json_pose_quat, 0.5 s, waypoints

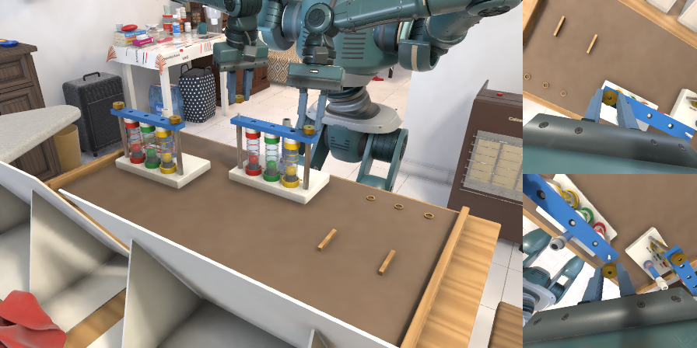R 412 -88 225, -9 -15 -99, 87 -49 0, 24. L 411 95 195, 34 8 -94, 25 -97 0, 25. Base. Camera 1152 466 526, -73 -49 -48, -55 83 0
{"right": {"position": [0.412, -0.088, 0.225], "rotation": [0.043, 0.861, 0.501, -0.074], "gripper": 0.024}, "left": {"position": [0.411, 0.095, 0.195], "rotation": [0.021, -0.977, -0.124, -0.175], "gripper": 0.025}, "base": [0.000, 0.000, 0.000]}

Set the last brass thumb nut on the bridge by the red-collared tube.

{"right": {"position": [0.413, -0.089, 0.209], "rotation": [0.045, 0.862, 0.500, -0.073], "gripper": 0.000}, "left": {"position": [0.410, 0.095, 0.194], "rotation": [0.024, -0.977, -0.124, -0.173], "gripper": 0.001}}
